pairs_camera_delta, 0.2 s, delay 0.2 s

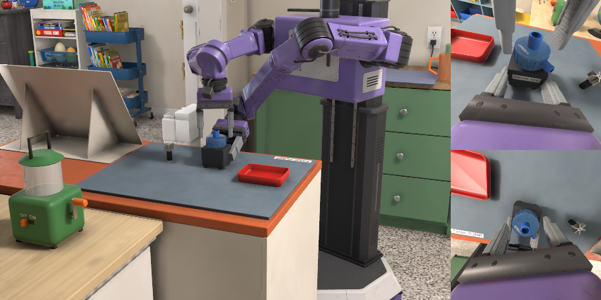R -27 -49 1656, 2 95 31, -100 2 0, 70. L -16 9 1697, -34 67 -67, -92 -10 37, 66. Base. Camera 568, -2 -95 -31

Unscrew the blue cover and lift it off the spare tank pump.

R: position x=+1 y=-1 z=+0 rotation rx=+0.9 ry=+50.3 rz=+16.3 | L: position x=+0 y=-1 z=+0 rotation rx=-0.3 ry=-0.1 rz=+0.1 grip=-10
